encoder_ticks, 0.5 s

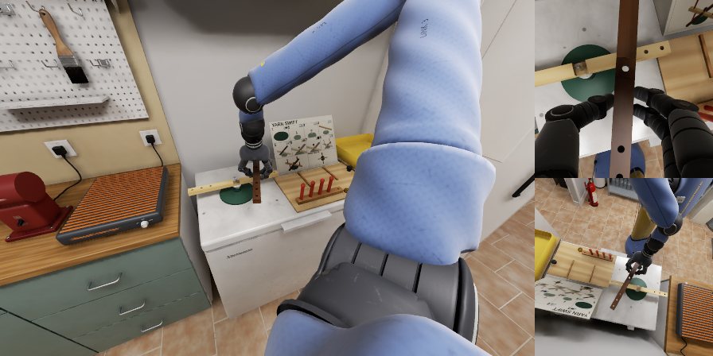R joints -14 132 7 134 -59 2 -77, 569 -520 158, 23 -26 -94, -71 -70 2, 24, tips 0 -24 176, 15 22 178, -15 22 178. Torso joints 606. Base. Head -49 35. Camera 112 -73 589, 54 -61 -58, -75 -66 0
1887,3553,2130,3571,1376,2071,1175,24,0,-24,176,15,22,178,-15,22,178,606,0,0,2048,1495,2447

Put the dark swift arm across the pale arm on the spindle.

1785,3572,2196,3520,1454,2046,1015,9,0,2,165,15,1,170,-15,2,171,606,0,0,2048,1496,2447
